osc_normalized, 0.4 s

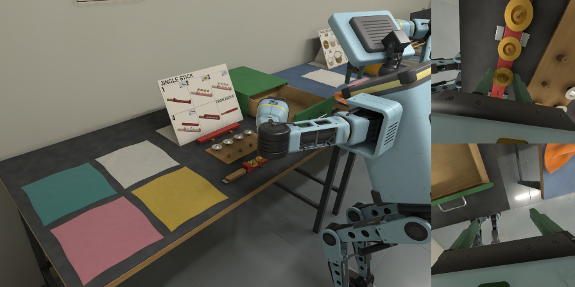R 394 -285 229, 0 0 -100, 0 -100 0, 110. L 388 322 36, 0 0 -100, 100 6 0, 42. Base. Camera -328 1261 749, 64 -57 -51, -65 -76 3

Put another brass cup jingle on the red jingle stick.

[0.000, 0.000, 0.000, 0.000, 0.000, 0.000, -1.00, -0.001, 0.000, -0.053, 0.000, 0.000, 0.000, 0.32, 0.000, 0.000, 0.000]
